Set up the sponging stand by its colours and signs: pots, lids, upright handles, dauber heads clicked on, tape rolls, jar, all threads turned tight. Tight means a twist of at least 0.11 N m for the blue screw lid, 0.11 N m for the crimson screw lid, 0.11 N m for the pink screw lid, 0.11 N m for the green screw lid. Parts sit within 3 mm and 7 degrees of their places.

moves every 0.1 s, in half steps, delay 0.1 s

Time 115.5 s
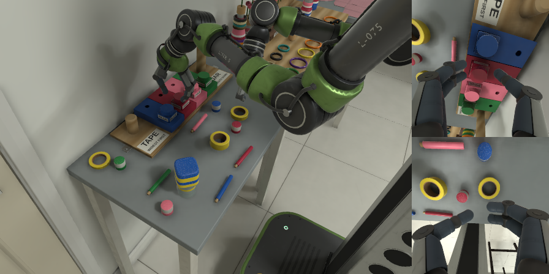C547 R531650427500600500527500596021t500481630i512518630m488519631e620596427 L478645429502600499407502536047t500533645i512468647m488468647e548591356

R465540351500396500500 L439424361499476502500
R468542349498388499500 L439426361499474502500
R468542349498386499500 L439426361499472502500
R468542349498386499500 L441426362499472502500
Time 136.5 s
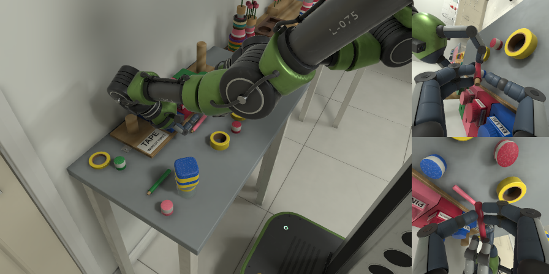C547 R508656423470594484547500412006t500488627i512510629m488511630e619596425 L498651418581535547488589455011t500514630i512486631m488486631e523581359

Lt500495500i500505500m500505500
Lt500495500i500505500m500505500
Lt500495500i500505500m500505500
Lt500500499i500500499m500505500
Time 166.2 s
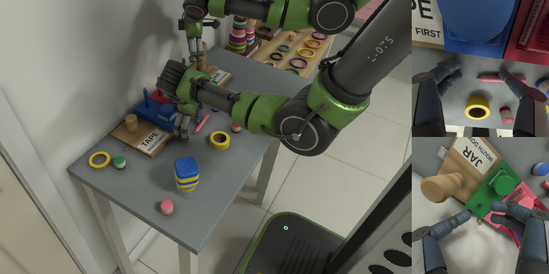C547 R492645480500600500523500403030t500476630i512523631m488523631e579583439 L493669418500600500548500588065t500542645i512459646m488460646e549593348

L519498491
L518498491
L518498491
L518500489
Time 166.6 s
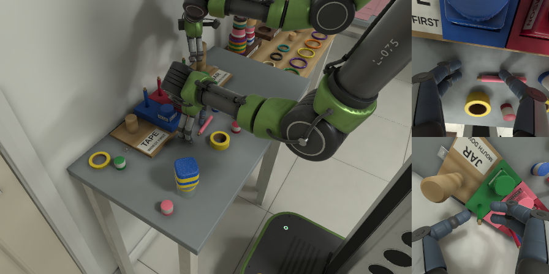C547 R492645480500600500523500403030t500476630i512523631m488523631e579583439 L496669416500600500548500588065t500542645i512459646m488460646e552594346

L520500490
L520498490
L518498491
L513498493
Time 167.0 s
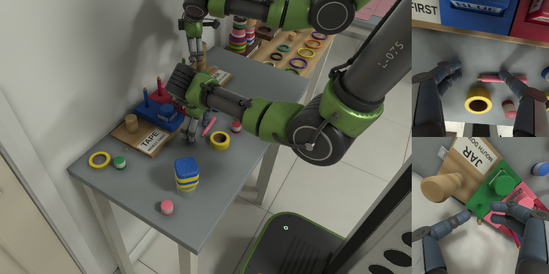C547 R492645480500600500523500403030t500476630i512523631m488523631e579583439 L498669415500600500548500588065t500542645i512459646m488460646e554595344

hold
L503492499
L500482500
L500462500
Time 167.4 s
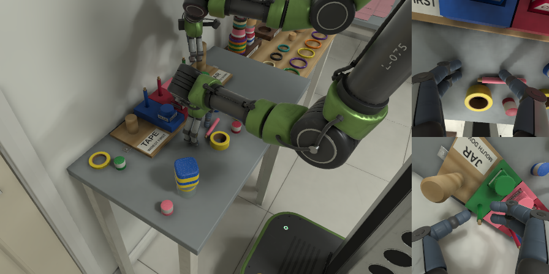C547 R492645480500600500523500403030t500476630i512523631m488523631e579583439 L499668414500600500548500588065t500542645i512459646m488460646e555595343

L505448497
L505456497
L505474497
hold
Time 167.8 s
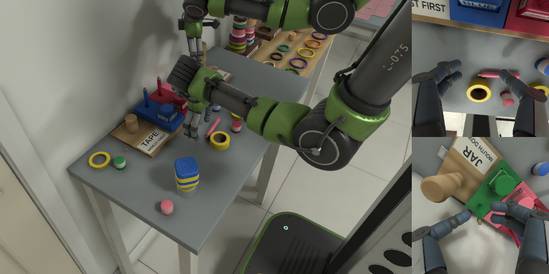C547 R492645480500600500523500403030t500476630i512523631m488523631e579583439 L499662414500600500548500588065t500542645i512459646m488460646e556595342

hold
hold
R510500469501494504500t500504500i500496500m500496500 L480486490500502500500
R520502437500492508500t500502499i500498499m500499499 L455474477
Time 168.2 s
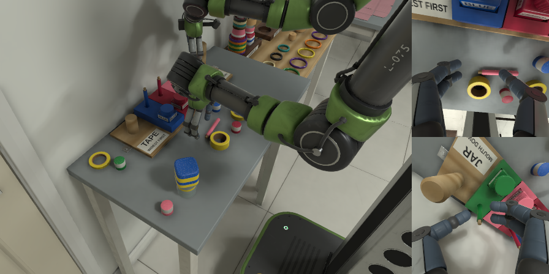C547 R492645480500600500523500403029t500476630i512523631m488523631e580583439 L499661414500600500548500588065t500542645i512459646m488460646e556595342

R531502409492506520500t500502499i500498499m500498499 L423456463500504500500
R536502400478526531500t500501500i500499500m500499500 L402446452500504500500
R534502412462554541500t500502500i500499500 L387438446500506500500
R531502428451574543500m500499500 L385440445500506500500
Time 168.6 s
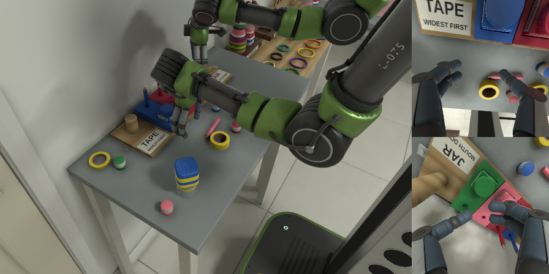C547 R497646464484598492513494401024t500479629i512520630m488521630e592590433 L484653407500600500550500586065t500542645i512459646m488460646e548593345

R526502443443590541500t500501500 L399446454499506502500
R524502451441598536500t500501500i500498500m500499500 L422458463
R521502452439602529500i500499500 L453472477
R521502452438606523500t500502500i500499500m500499500
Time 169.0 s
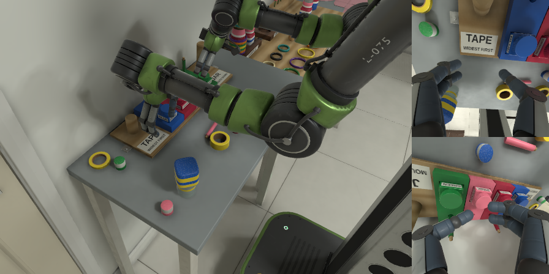C547 R499646455455586478467461414021t500481629i512519630m488520630e603593431 L470646401500600500553500585065t500542645i512459646m488460646e538591347

R521502452439608514500t500499501m500499501
R519504452441608507500
R518508449442608497500
R518512449445608487500
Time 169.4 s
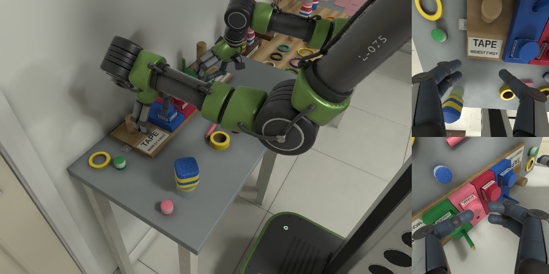C547 R502646448438577483435438457021t500480630i512519630m488519631e609595430 L469645400500600500553500585065t500542645i512459646m488460646e538590347

R517518447449608476500
R516524448453608464500
R514532448459604449500
R514544448465596439500
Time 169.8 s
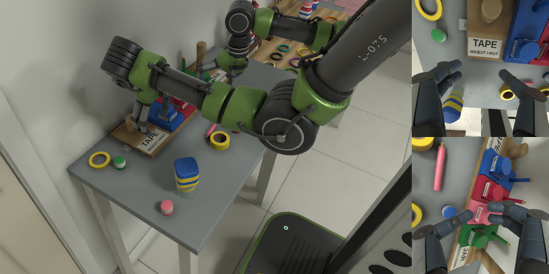C547 R504650439443582498419445521021t500480630i512519630m488519631e605594429 L469645400500600500553500585065t500542645i512459646m488460646e538590347

R515564440475572431500
R519580433485548428500
R522574436492520432500
R522554448495504442500
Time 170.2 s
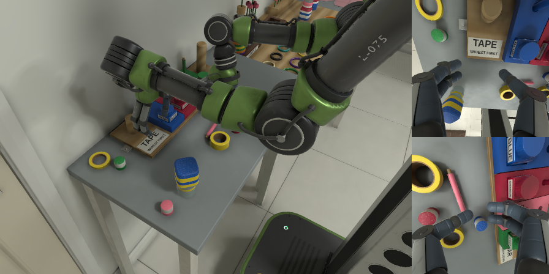C547 R507661430478598502421481559021t500480630i512519630m488519631e588588430 L469645400499600500553500585065t500542645i512459646m488460646e538590347

R519528466496496461500 L503498499
hold
R508502494
hold
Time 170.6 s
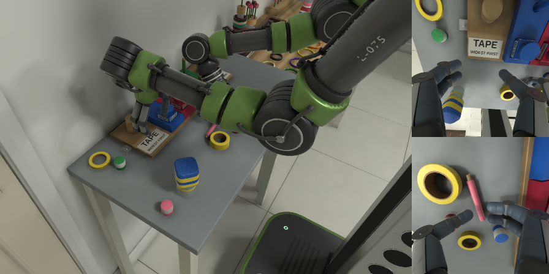C547 R510667424500600500419500558021t500480630i512519630m488519631e578583429 L469645400500600500553500585065t500542645i512459646m488460646e538590347

hold
hold
Lt500502501i500498501m500498501
Lt500510502i500490502m500490502
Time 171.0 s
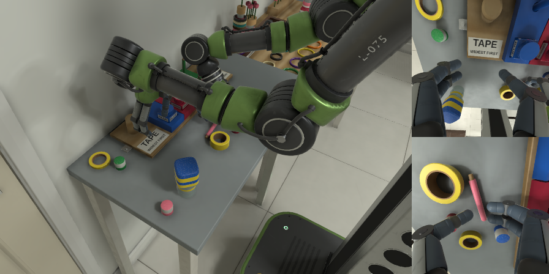C547 R510667424500600500419500558021t500480630i512519630m488519631e577583429 L469645400500600500553500585068t500543646i512458647m488458647e538590347

Lt500521502i500479502m500478502
Lt500525501i500476501m500472500
Lt500523498i500477498m500477498
hold
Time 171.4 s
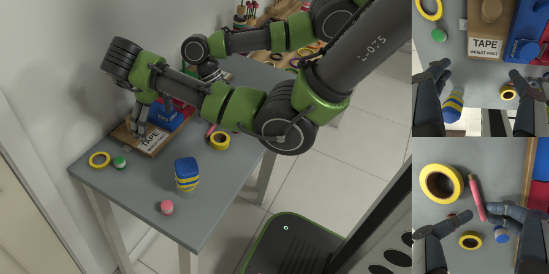C547 R510667424500600500419500558021t500480630i512519630m488519631e577583429 L469645400500600500553500585124t500571647i512431648m488429648e538590347

hold
Li500497499
hold
R504510501 Lt500492500i500508500m500508500
R504528501 Lt500488500i500512500m500511500
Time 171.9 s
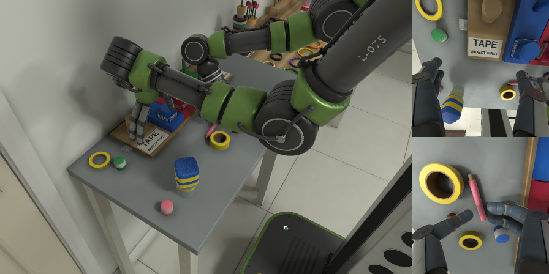C547 R510668424500600500419500558021t500480630i512519630m488519631e577583429 L469645400500600500553500585122t500570646i512431647m488432647e538590347

R503540503 Lt500489500i500511500m500511500
R501542503 Lt500490499i500510499m500510499
R502532501 Lt500489499i500511499m500510499
R504520501 Lt500489500i500511500m500510500
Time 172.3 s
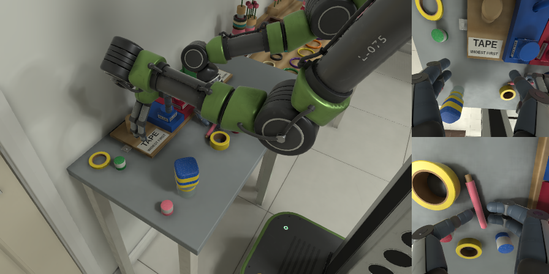C547 R510673424500600500419500558021t500480629i512519630m488519631e573580429 L469645400500600500553500585097t500558646i512444646m488444647e538590347

Lt500488500i500512500m500512500
Lt500488496i500513495m500512497
Lt500488492i500512491m500512493
Lt500487485i500513485m500513486
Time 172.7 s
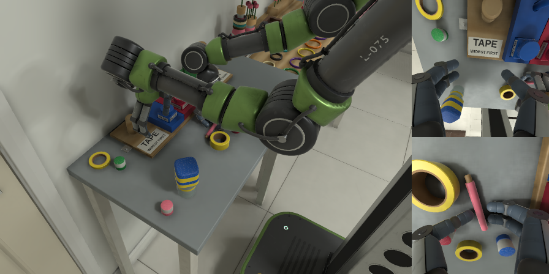C547 R510674424500600500419501558021t500481628i512519630m488519630e573579430 L469645400499600500553500585062t500540640i512462640m488461642e538590347

Rt500499502 Lt500488488i500511489m500511487
Lt500489492i500511493m500510491
Rt500499503 Lt500489497i500510498m500510497
Rt500503502i500496500m500495500 Lt500490499i500512499m500510499
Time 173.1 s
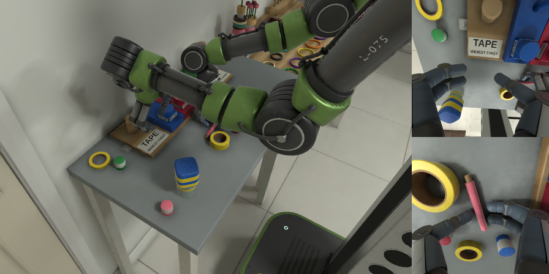C547 R510674424500600500419501558021t500481628i512518630m488518630e573579430 L469645400499600500553500585034t500526630i512475631m488474631e538590347

Lt500498499i500501499m500501499
Rt500503501i500496500m500495500 Lt500495497i500504498m500504498
Rt500503501i500496500m500495500 Lt500495500i500504500m500505500
Rt500503501i500496500m500495500 Lt500496501i500504501m500505501
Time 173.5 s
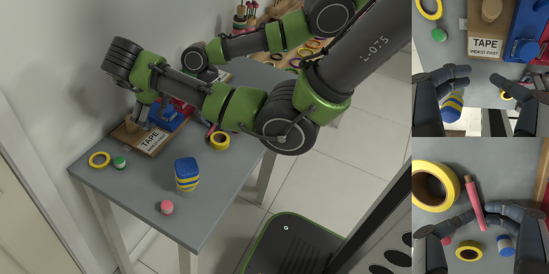C547 R510674424501600499419501558013t500483628i512514630m488513630e573579430 L469645400499600500553500585025t500521628i512480630m488478630e538590347

Ri500496500m500495500 Lt500497501i500504501m500504501
Rt500498502i500496501m500501501 Lt500498499i500502499m500502499
Ri500496501 Lt500493497i500505498m500505498
Ri500495501 Lt500498499i500501499m500502499
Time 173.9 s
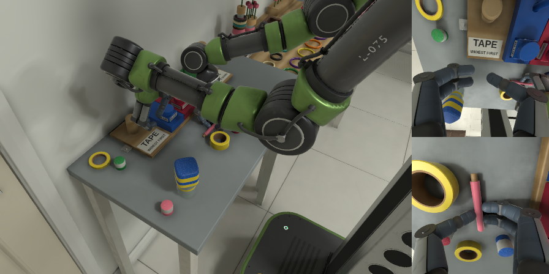C547 R510674424500600500419500558009t500484628i512510631m488511630e573580430 L469645400500600500553500585014t500515628i512485629m488484630e538590347

Rt500502500i500499499m500497499 Lt500496498i500503499m500504499
Rt500506497i500497497m500494497 Lt500503502i500498501m500499501
Rt500510495i500495496m500491496 Lm500499501
R502498501499500502500m500493497
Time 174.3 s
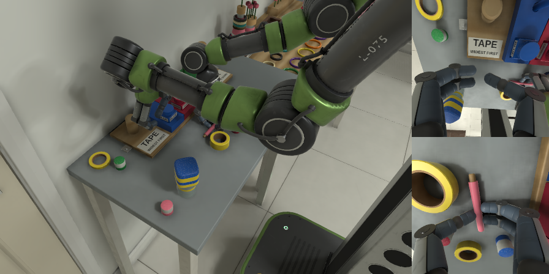C547 R510674424500600500419500558006t500486626i512509629m488509629e573580430 L469645400500600500553500585015t500517629i512484630m488484630e538590347

R499476502498498508500
R491456508486492523500t500507497 L512496502506506502500
R480440517471480552500i500494497m500493497 L536488507517516507500
R474436523457468577500 L562482511533532515500
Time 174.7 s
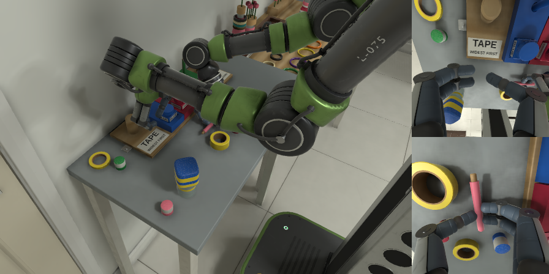C547 R507669425489599493417495555006t500486627i512509629m488509630e581585431 L470645400499600503555498583017t500518629i512483630m488484630e540591346

R471438526450460593500 L583480516550550522500
R464440522449460595500 L591484516563562526500
R455444511454464586500 L593492519571570528500
R463452492465474565500 L590498520573572529500
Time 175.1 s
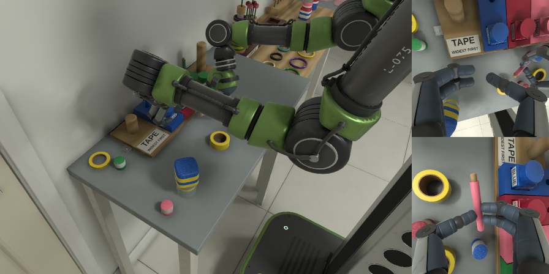C547 R501659428448576460416465543005t500486627i512509629m488509630e595591435 L484642404492593536579485559017t500518629i512483630m488484630e553595339

R497470470479484540500 L588502519574572532500
R523484459 L586502519569566528500
L583502518555554524500
R518496483 L569504522541538517500
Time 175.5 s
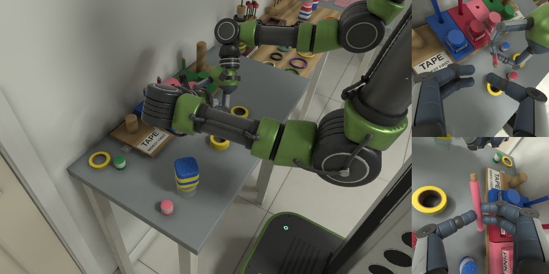C547 R500655423440562450420455540005t500486627i512509629m488509630e601593434 L497642408498572570597484519017t500518629i512483630m488484630e562596335

L544518533522522509500
L521530540
Rt500508496m500492495 L506532540
L502528534
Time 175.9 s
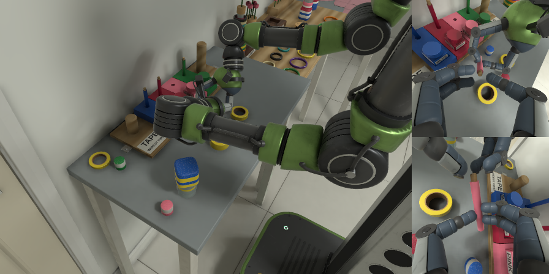C547 R501655422440562450420455541005t500486627i512509629m488509630e602593433 L503646414503564576599487508017t500518629i512483630m488484630e562596335

L502520526
L505512516
L504506508
hold
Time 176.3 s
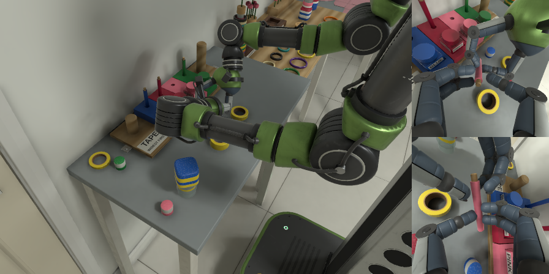C547 R501655422440562450420455540005t500486627i512509629m488509630e602593433 L503649417503564576599487508017t500518629i512483630m488484630e560596336

hold
hold
L504500499502500501500t500497500i500503500m500503500
L507500498504498501500t500495500i500505500m500505500
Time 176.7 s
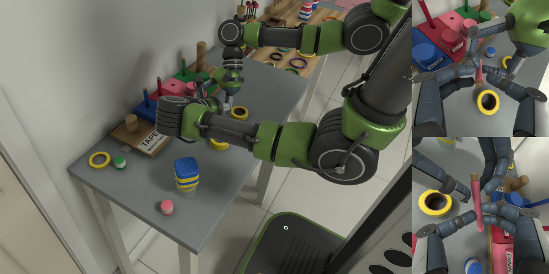C547 R501655422440562450420455540005t500486627i512509629m488509630e602593433 L503649417503564577599487508016t500517629i512484630m488484630e560596336

Lt500495500
L505500497t500495500i500505500m500505500
L504500499502500501500t500495500i500505500m500505500
L503500499t500495500i500505500m500505500
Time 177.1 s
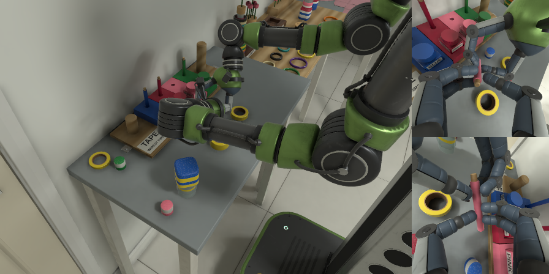C547 R501655422440562450420455540005t500486627i512509629m488509630e602593433 L504649417502563578599487508003t500510630i512490631m488491631e561596336

Lt500495500i500499500m500505500
Lt500499500i500501500m500501500
Lt500498498i500502499m500501499
Lt500499498i500504498
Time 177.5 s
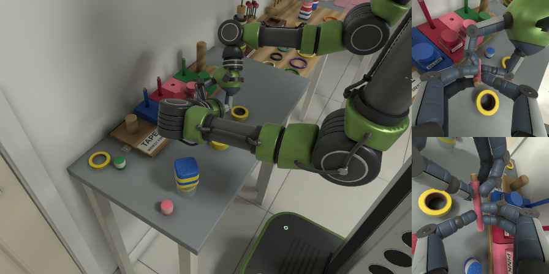C547 R501655422440562450420455540005t500486627i512509629m488509630e602593433 L504649417502563578599487508001t500509630i512489631m488492631e561596336

Lt500497498i500504498m500502499
hold
Rt500504498i500497499m500496498
Rt500500499i500499500m500499500
Rt500499500i500501500m500501500
Rt500498500i500503500m500503500
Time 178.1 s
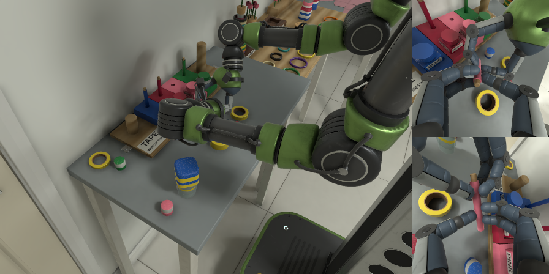C547 R501655422440562450420455540007t500485627i512509630m488509630e602593433 L504649417502563578599487508000t500509629i512490631m488493631e561596336

Rt500497500i500504500m500504500
Rt500493501i500510500m500510500
Rt500492501
Rt500495501
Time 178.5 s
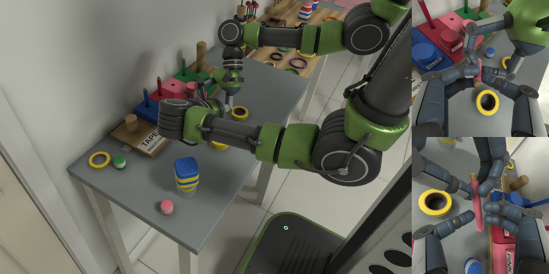C547 R501655422440562450420455540022t500479628i512517630m488518630e602593433 L504649417502563578599487508000t500509629i512491631m488492631e561596336

Rt500500501
Rt500501501i500502501
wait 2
R513490506503496503500
R528476517510490507500
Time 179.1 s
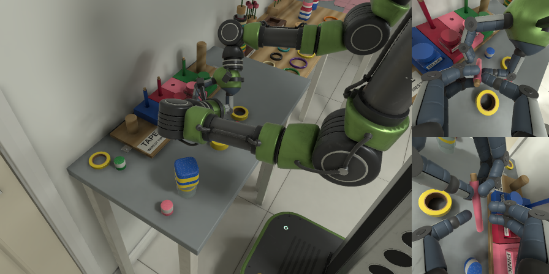C547 R501655422440562450420455540026t500478629i512521631m488520630e602593433 L504649417502563578599487508000t500509629i512491631m488492631e561596336

R545464525525474514500
R553460525547452525500
R554460523563430532500
R551464518574416532500
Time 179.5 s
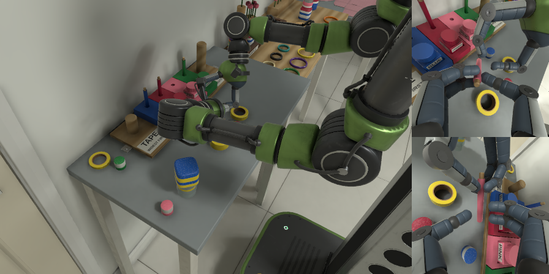C547 R508650426442565450420442518026t500478629i512521631m488520630e609595431 L504649417502563578599487508000t500509629i512491631m488492631e561596336

R545466516576408524500 L499492491500492500500
R542466513579406514500 L493478477500476500500
R543466511579404504500 L489464461500454500500
R543466511579402495500 L486454450500434500500
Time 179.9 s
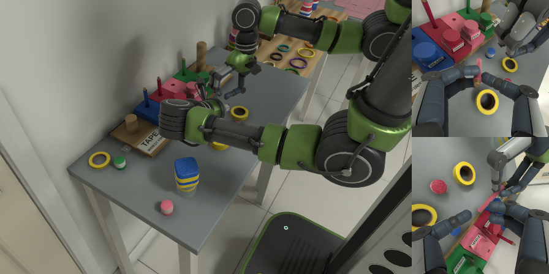C547 R515644429458578455437439453026t500478629i512521631m488520630e613595428 L503647415496563578598487515000t500509629i512491631m488492631e566596333

R546464512578404485500 L488450446502428501500
R548464513577408476500 L486450450502436501500
R548464513570418470500 L489460461502454501500
R544466512561434471500 L491476476
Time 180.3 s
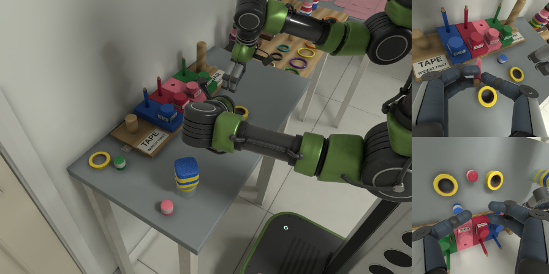C547 R524639431484596478473474407026t500478629i512521631m488520630e612595426 L500640407468563571586487550000t500509629i512491631m488492631e583595327

R537472509545454476500 L495490490500488500500
hold
hold
hold
